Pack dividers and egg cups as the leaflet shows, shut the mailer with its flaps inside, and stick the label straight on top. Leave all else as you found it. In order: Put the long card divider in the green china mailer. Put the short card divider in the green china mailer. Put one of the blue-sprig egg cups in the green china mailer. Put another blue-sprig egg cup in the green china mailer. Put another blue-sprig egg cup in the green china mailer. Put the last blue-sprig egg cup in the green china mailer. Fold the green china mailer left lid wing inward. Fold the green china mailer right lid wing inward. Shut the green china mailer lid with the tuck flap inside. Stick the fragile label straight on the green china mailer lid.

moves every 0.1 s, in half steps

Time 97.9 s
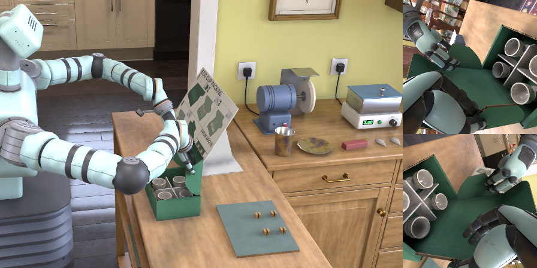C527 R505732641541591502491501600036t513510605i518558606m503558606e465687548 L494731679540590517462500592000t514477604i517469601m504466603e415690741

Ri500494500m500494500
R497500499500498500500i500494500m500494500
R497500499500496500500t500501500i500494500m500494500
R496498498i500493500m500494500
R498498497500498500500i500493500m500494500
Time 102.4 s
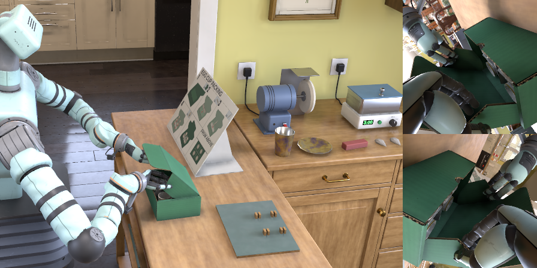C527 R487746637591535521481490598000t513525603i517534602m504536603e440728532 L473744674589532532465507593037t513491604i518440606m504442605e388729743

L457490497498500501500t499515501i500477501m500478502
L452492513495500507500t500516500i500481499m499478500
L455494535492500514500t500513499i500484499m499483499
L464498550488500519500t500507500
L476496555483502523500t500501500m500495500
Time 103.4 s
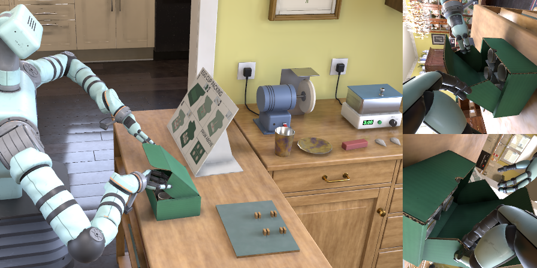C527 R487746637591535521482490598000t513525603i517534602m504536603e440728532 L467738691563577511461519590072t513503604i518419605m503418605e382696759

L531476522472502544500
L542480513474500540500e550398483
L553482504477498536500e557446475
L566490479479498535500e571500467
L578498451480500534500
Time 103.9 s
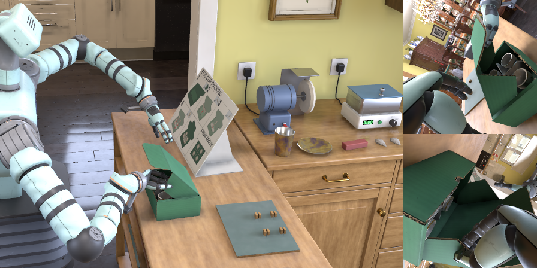C527 R487746637591535521482490598000t513525603i517534602m504536603e440728532 L481735691532594492453523585072t513503604i518419605m503418605e397677754

L582502430479502532500
L579502416477502532500
L567502407477502532500
L556504399476504530500
L546512403478502526500
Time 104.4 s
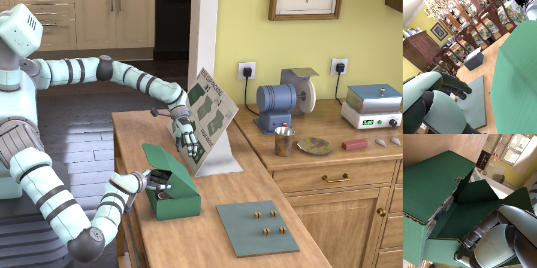C527 R487746637591535521482490598000t513525603i517534602m504536603e440728532 L500735667502596470448526581072t513503604i518419605m503418605e422689733

L536520413482500522500e549556412
L525530431489500513500e534554426
L515542450494500506500
L506538467
L499532478
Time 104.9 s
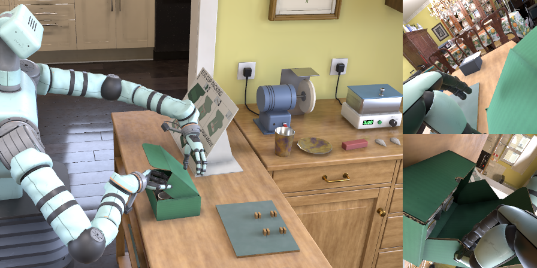C527 R487746637591535521482490598000t513525603i517534602m504536603e440728532 L506743653493593463446528580072t513503604i518419605m503418605e431699715

L495520487
hold
hold
Rt505533484i497481486m501492495
R501500497500498500500t502515495i499491495m500496498 Lt500500501
Rt500499500i500501500m500501500
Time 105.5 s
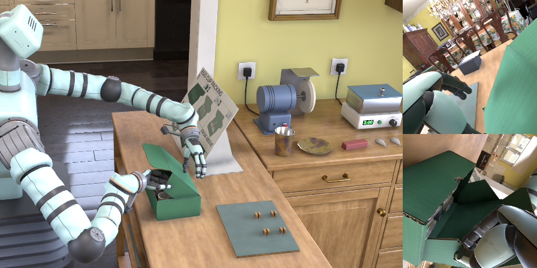C527 R487746637591535521481490598000t513525604i517534602m504536604e440728532 L505744652494593464446528579072t513503604i518419605m503418605e431701714

hold
R500504496t500499500i500502501m500502500
R499504494500502500500t500500499i500502501m500503500
R495500491t501498499i500503501m500504500
R490496490t500493500i500515501m500515500 Lt501501499
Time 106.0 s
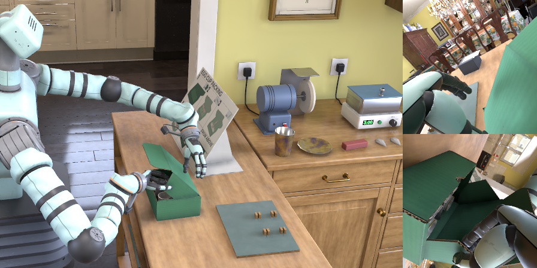C527 R487746636591535521481491598004t513522603i517536603m503539604e440728531 L505744652494593464446527580071t512502605i518419605m503418605e431701714

R475492489501500502500t500495501i501520501m500514501 Lt501502499
R461488488502500503500t500499501i501519500m500513501
R455490493501502513500t500503501i501510501e508494502
R454492503498504524500t500505501i500503501m500503501
R456494516497506536500t500505501
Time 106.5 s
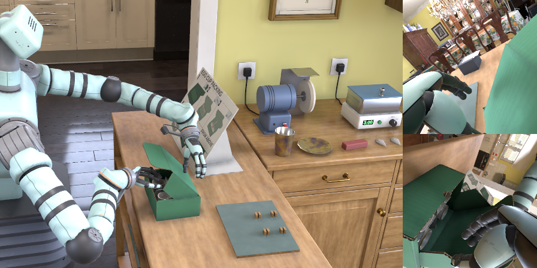C527 R477743635588544519484489598024t513520605i518556605m503555605e440727530 L505744652494593464446528580072t512503604i518419605m503418605e431701714

R459496521497506543500t500503500
R462494522497506548500
R466490521496506550500
R468486520496506550500
R470484519496506550500
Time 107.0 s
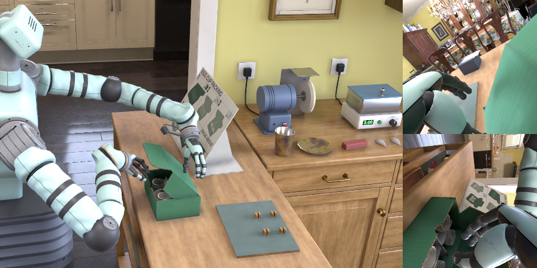C527 R466742641561578513496487599020t513523605i518556605m503556605e449725541 L505744652494593464446528580072t512503604i518419605m503418605e431701714

R470484517496508550500
R470484517496508550500 Lt502501500
R472486516498506549500
R476488511498506549500
R480488505498506549500
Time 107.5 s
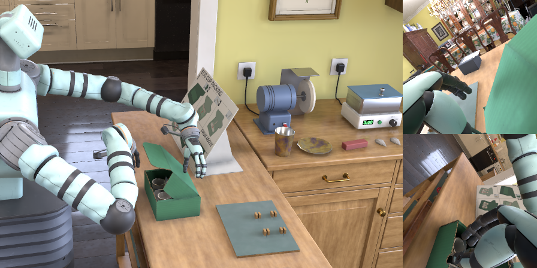C527 R458738646519598507508491599021t513523605i518556605m503556605e457717549 L505744652494593464446528580072t513503604i518419605m503418605e431701714

R484488500498506549500
R488486495496506550500
R492480493495506549500
R494474494496508546500
R500476496499506542500
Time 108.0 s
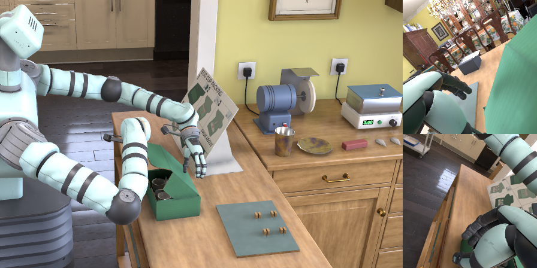C527 R453733646474597504517500599021t513523605i518556605m503556605e461710549 L505744652494593464446528580072t513503604i518419605m503418605e431701714

R513482499499504531500
R524490502499502519500
R517496502500502509500
hold
hold
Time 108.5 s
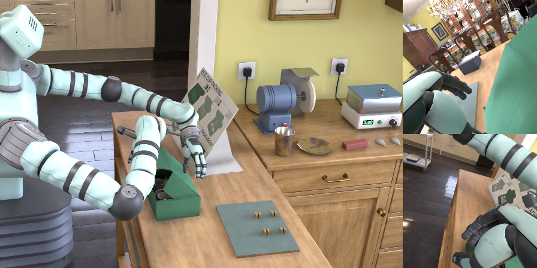C527 R457729647459591505519504598021t513523605i518556605m503556605e462708550 L505744652494593464446527580072t513503604i518419605m503418605e431701714

hold
R499502498
hold
Rt500503500i500497500m500497500
R503500498t500505500i500495500m500495500
R512500500i500495500m500495500
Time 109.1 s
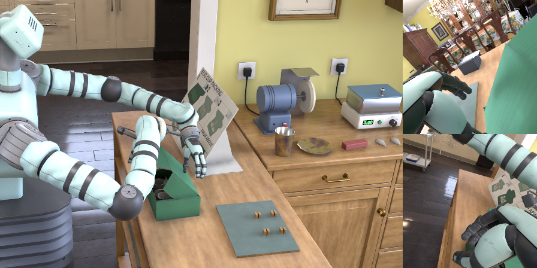C527 R458729647459591505519503598014t513526605i518552605m503552605e462708551 L505744652494593464446527580072t513503604i518419605m503418605e431701714

R514500501t500505500i500495500m500495500
R513500502t500505500i500495500m500495500
R513500502t500505500i500495500m500495500
R512502500499500498500t500505500i500494500m500495500
R508512498501500490500t500505500i500494500m500495500
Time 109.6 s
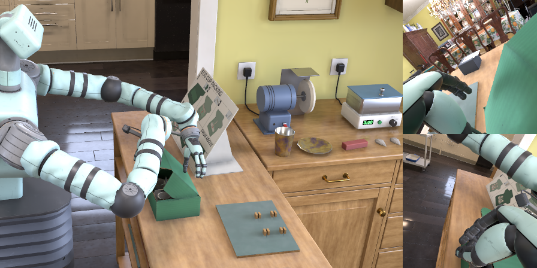C527 R461729648460592504518503598000t513532605i518545606m504545605e462708552 L505744652494593464446528580071t512503604i518419605m503418605e431701714

R502524496506500483500t500505500
R500530496506500478500t500506498i500495498m500498499
R500530496506500478500t502518492i499487494m500494497
R502532496507500480500t502521490i498485493m500493496e486532499 Lt503502500
R505532497505502481500t502514495i498490496m500496498e485532502
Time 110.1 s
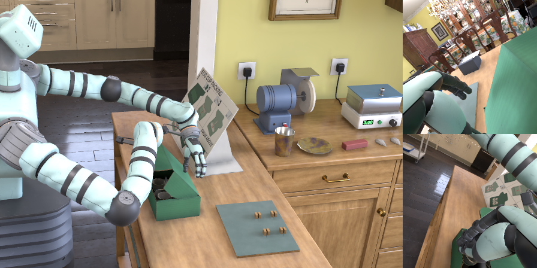C527 R462736648477597509517495598000t512538603i520541605m504540604e459714550 L505744652494593464446527580071t511502604i518419605m503418605e431701714

R507532496505502484500t501503499i497497499m500499500 Lt504502500
R508530498505500484500t501500500i498499500m500501501
R511530499505500484500t500501499i499498499
R513528499504502486500
R514526501504502486500 Lt505503500
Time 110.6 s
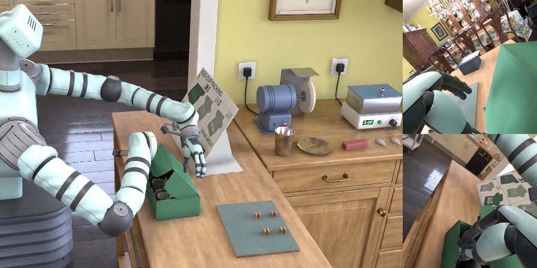C527 R465743649491599513517488598000t512536604i518542605m504541605e455721549 L505744652494593464446527580071t511502605i518419605m503418605e431700714

R517524502505500484500
R520520503506500485500t500502499 Lt506503500
R519518501504502486500 Lt506503499
R512512500 Lt507503499
Ri500498500
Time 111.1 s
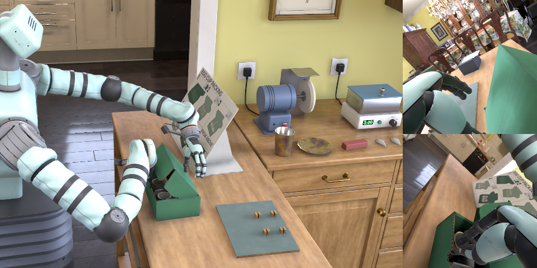C527 R469748650503599516515483597000t512536604i518542605m504541605e453725549 L506744652494593464446527580071t511502604i518419605m503418605e431700714

R501502497502500499500
Lt507504500
Lt508504500
L495508496
R498502497501500497500 L493508495
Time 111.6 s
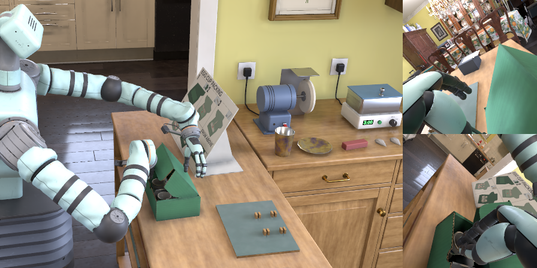C527 R469748650504598517514483597000t512536604i519542606m504541605e452725549 L506744652494593464447527580071t511503605i518419605m503418605e431700714

R498502497502500495500 L490510494
R501500497 L487514494t509504499
R504500500 L484518493
R507502501 L484518493499498498500
R506506499 L490512494500498496500
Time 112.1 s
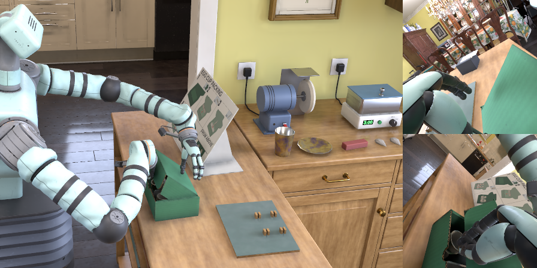C527 R471748651506598518514482597000t512536604i519542606m504540605e452726549 L503746652495593465447527580073t514504604i518419605m503418605e430701716

R503516498 L490512494502498496500
R498524497501502497500 L489514493502496496500t507502500
R495526496503502489500m499501500 L490514494500496496500
R495526496506500483500 L488514495500498496500t506502500
R495526496508500477500 L490516494502498496500
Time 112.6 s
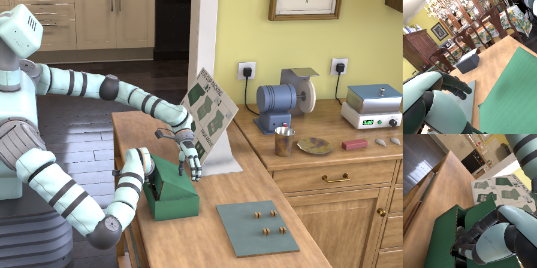C527 R470754650515597520512478597000t512536604i519542606m503540605e448730548 L502747651499594467447527580072t513503605i518419605m503418605e429701718

R497524495507500475500 L490518494502496496500
R497516495505500484500 L492518493500496496500
R498508497504500491500 L492518493500498496500
hold
Rt502516493i498489495m501496498
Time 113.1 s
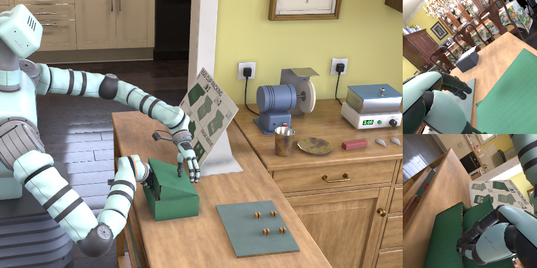C527 R469757650526594524509473596000t512536603i519542606m503540604e443735546 L501748651502595469447527580072t512503605i518419605m503418605e428701720

Rt505529484i497479489m501491495
Rt506535477i496475485m501489493
hold
hold
R494498497t507532478m500489493 Lt506502499
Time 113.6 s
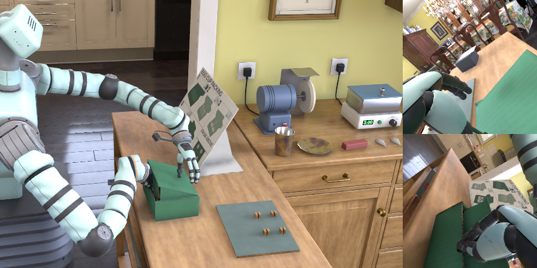C527 R469757650525594523509473596000t511541602i518538604m504539604e443735546 L501749651502595469447527580072t513503605i518419605m503418605e428701720

R487494494 L495508496
R486482492498502505500t507530480i497480487
R489464493496500514500t506528480i498481488m500490494e525480511
R494452494495498519500t504522486i499485492m500493496 Lt505501500
R497446495495500519500t503518489i500489494m499495497 Lt502500501
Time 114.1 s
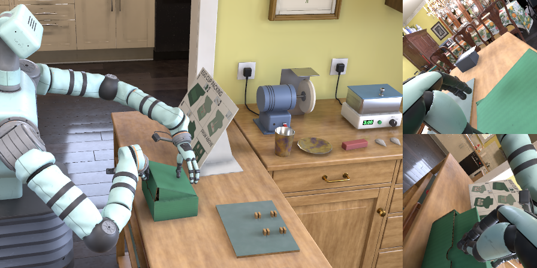C527 R467746649514597520512478597000t511540602i516538604m505540604e449729546 L501749651502595469447527580073t516504604i518419605m503418605e428701720

R506450499495500516500t501511494i501494498m498497499
R521458504497498511500t500503497i503499500m498500501 Lt501500501
R533474509t500497500i504503502m500502502 Lt500501500
R540496510t499495500 Lt499500500
R543512510t499497500
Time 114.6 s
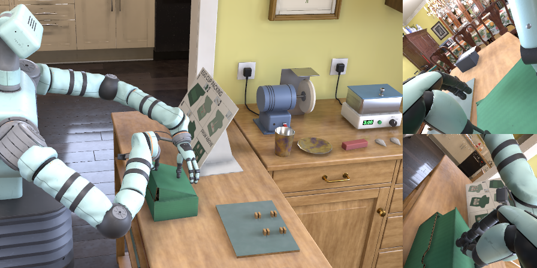C527 R476741652509598519513480597000t511538601i520540605m502541606e455722551 L501749651502595469447527580073t516504605i518419605m503418605e428701720

R541520511
R526526506 Lt498500500
R504530500500502500500 Lt498500499
R491530496 L498500501t497500499
R488528495m501499499 L500486504t497500499
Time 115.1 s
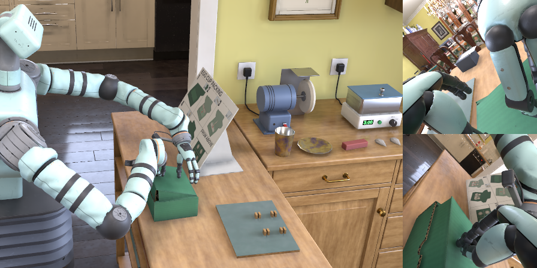C527 R478748653509598519513480597000t510538601i520539605m502542606e454725552 L501748651502595469446527580072t513503604i518419605m503418605e428702720

R490528494 L499474510
R490528494 L495468516
R493530495 L495470519t500500501
R494528497t500500501 L492476518
R496526498e492518509 L494486513e494486515
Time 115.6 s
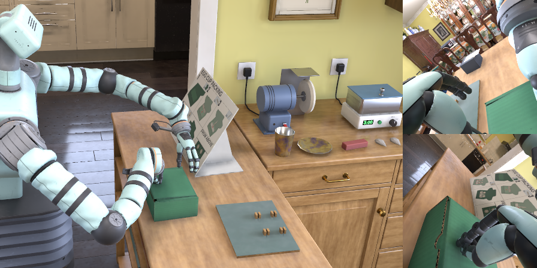C527 R476755652509598519513480597000t510538601i520540605m502542606e451729551 L500741656502595468446528580073t512504605i518419605m503418605e426698725

R498524497 Le498492505
R501516497 Lt500499500
hold
R500508496t500500499i500501500
hold
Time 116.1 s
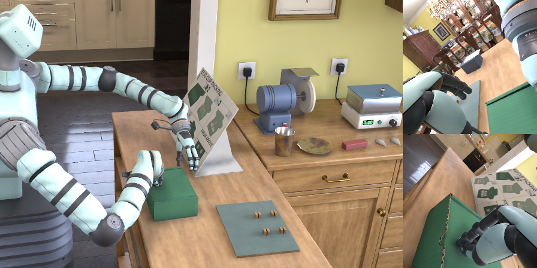C527 R476757652509598519513480597000t510538601i519539604m503542605e449731551 L500741657502595468447528580072t513503605i518419605m503418605e426696725

Rm500499500 Lt500501500i500502501
R500492491502502499500t500498500i501504501m500501500 L486496512498498497500t500495500i500508501m500506500
R502468483503504498500t500490501i501511503m499508501 L467488535496496489500t500489500i500513500m500511500
R514458464507510496500t500483501i502518503m499513501 L452486553492492482500m500512500
R530468439511518491500t500482501i501520502m500514500 L440490561489490476500t500491500i500509500m500512500
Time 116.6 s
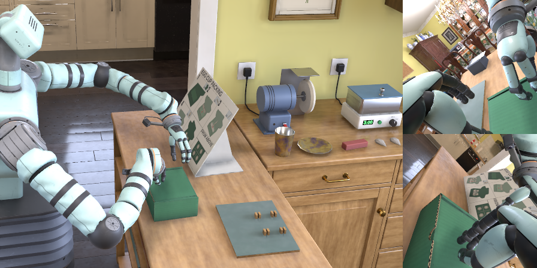C527 R479750647513597522518476595011t510527602i520548607m502551606e449729547 L493738666514592464446537576051t513493605i518431605m503429606e418696736

R545482417516526488500t501488501i501512500m501510500 L433490561489490476500t500490500i500505500m500512500
R556494404520530486500t501495501i499508499e446512434 L432492559491490475500t500490500i500505500m500505500
R559504398519532485500i499504499e439518440 L450496542494492481500i500505500m500505500
R561512397518534483500t501500501i498502499e436518449 L477500516t500497500i500504500
R560516395518534483500e435520459 Lt500496499i500503499m500503499
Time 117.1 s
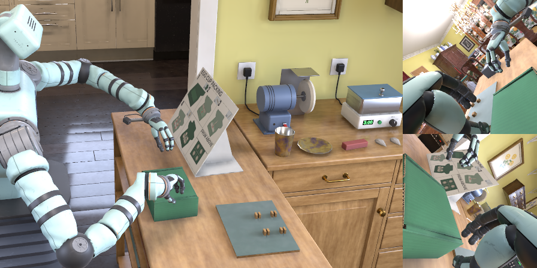C527 R495749621534589531539457581028t511519603i519559606m503559606e434731528 L482736677530587461448550570032t513483605i518438605m503439606e399700751

R557520394519534485500t501501501 Lt501486497i500509498m500505498
R555520395518534483500 Lt500499500i500501500m500500499
R553518394517534481500t501501500i499500499m501500499 L498500497m500499501
R552516393518534483500t501501500 Li500496501
R552516393518534483500
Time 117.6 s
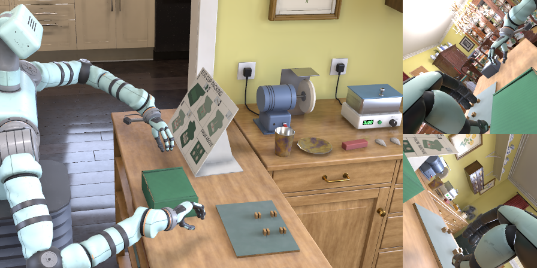C527 R511752593556577532553438557026t512520604i518559605m504559605e417735520 L482736677530587460448550570029t513481605i518440605m503440605e399700751

R550518394517534481500
R549520392517534481500
R546518391517536481500
R546518391517536481500
R545518392517536481500
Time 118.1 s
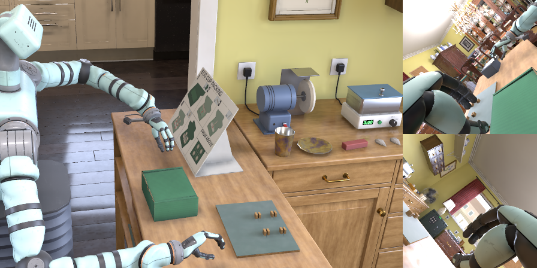C527 R524756564576561522555422529026t513520604i518559605m504559605e410740522 L482736677530587460448550570030t512482605i518439605m503440606e399700751

R545518392514536480500
R545516392514536480500
R545516392517536481500
R531514420513526486500
R512508464506514494500
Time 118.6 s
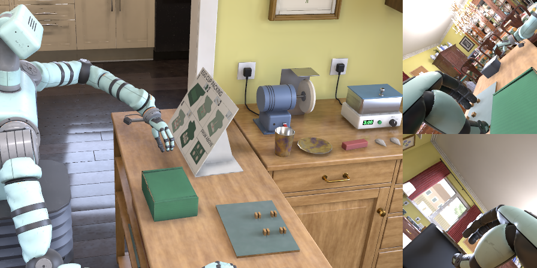C527 R535758539588547507547412505026t513520604i518559605m504559605e414743528 L482736677530587460448550570030t512482605i518439605m503440606e399700751

hold
hold
hold
hold
R502504496
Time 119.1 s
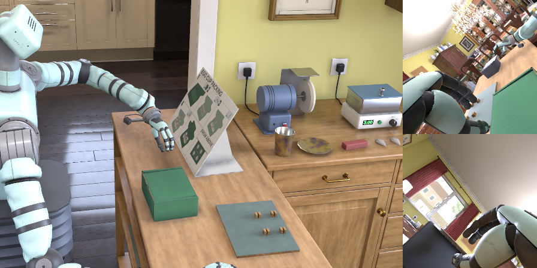C527 R535758539588547506547412503026t513520604i518559605m504559605e414745530 L482736677530587460448550570030t512482605i518439605m503440606e399700751

R502504496 L500500496
hold
R500502496
hold
hold
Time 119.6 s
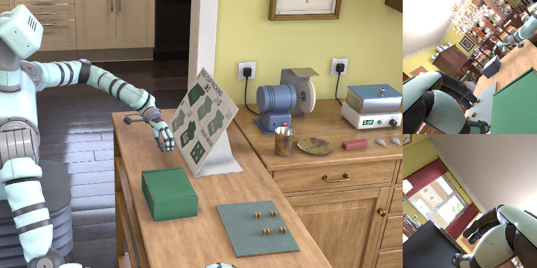C527 R535758538588547506547412503026t513520604i518559605m504559605e415744530 L482736677530587460448550570030t512482605i518439605m503440606e399700751

R513504499t500502500i500498500m500497500
R526504501t500503500i500499500m500499500e533488506
R526504501t502516496i500491498m500495498
R522502499t500499500i500500501m499500500
R520502498t501511497i500493499m500495499
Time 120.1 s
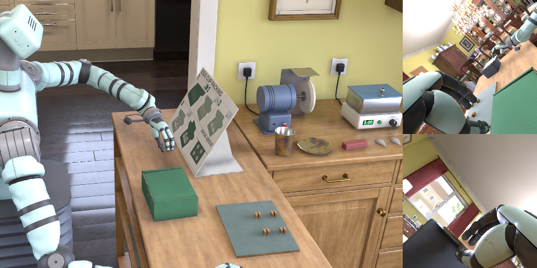C527 R541759539588547506547412504015t513528603i518555605m503556604e421742530 L482736677530587460448550570030t512482605i518439605m503440606e399700751

R518502499t499493502i500502501m500501501
hold
R501502497500500500500 L498500497
R499502498
hold
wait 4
